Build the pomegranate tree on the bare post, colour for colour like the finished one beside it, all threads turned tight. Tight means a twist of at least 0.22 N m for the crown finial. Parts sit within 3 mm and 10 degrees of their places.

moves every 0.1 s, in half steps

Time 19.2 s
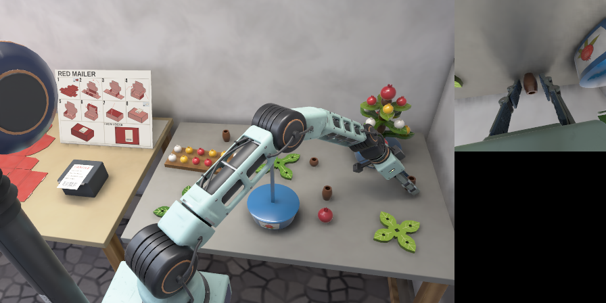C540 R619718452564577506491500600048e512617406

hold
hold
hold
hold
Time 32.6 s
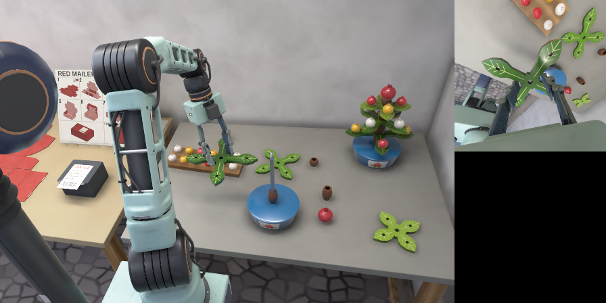C540 R475672454516596478581500559057e447568390

R572424506500508500500
R571424499500510500500
R572426491499510498500
R570426479500508497500
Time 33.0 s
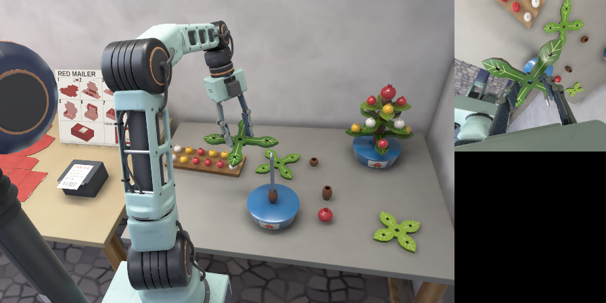C540 R488657453515596477584500554057e452567388

R567430468502508499500
R562442459500508500500
R555462460
R540490470499504498500
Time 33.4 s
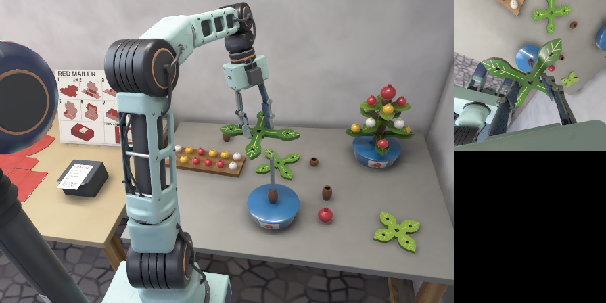C540 R503645445513596477587500550057e455565383

R525512481
R509520492
R503518497
hold
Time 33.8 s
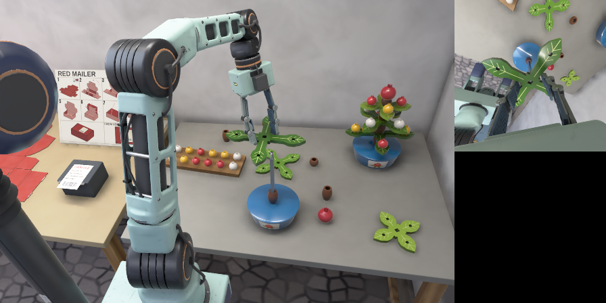C540 R505649443514596476587500549057e456564382

R500502500
hold
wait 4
R507502486
R515506471502500499500
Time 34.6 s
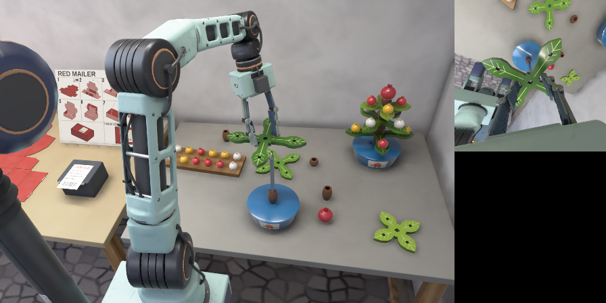C540 R506650441514596476587500549057e456564382

R520510465504500499500
R517512467
R510518481
R505520493
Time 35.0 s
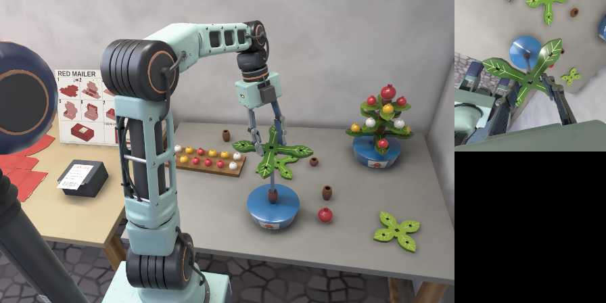C540 R509653436514597478587498549057e457562377

R500518500
R500514500
hold
hold
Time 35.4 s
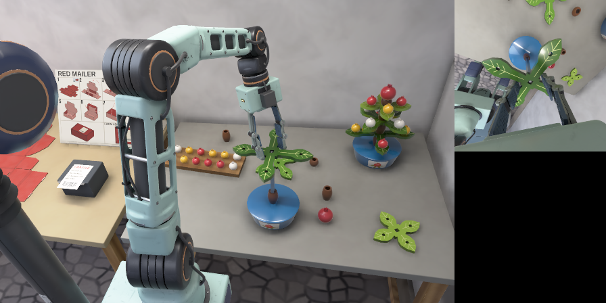C540 R509656436514596478587498549057e457563378

hold
hold
R498510501
R498520501
R500526500
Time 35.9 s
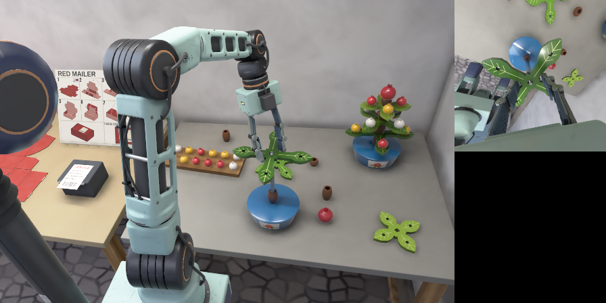C540 R509659436514596478587498549057e457563379

R500528500
R500542500
R500558500
R500568500e496512530
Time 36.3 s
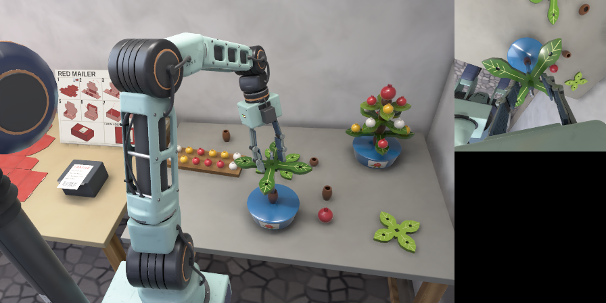C540 R509669436514596478587499549057e457564382

R498570501
R498574501
R498574501
R498568501
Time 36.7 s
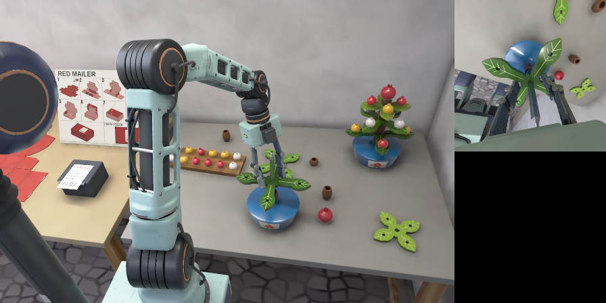C540 R509684436514596478587499549057e458568390

R500556503
R500538503
R500520503
R500508503
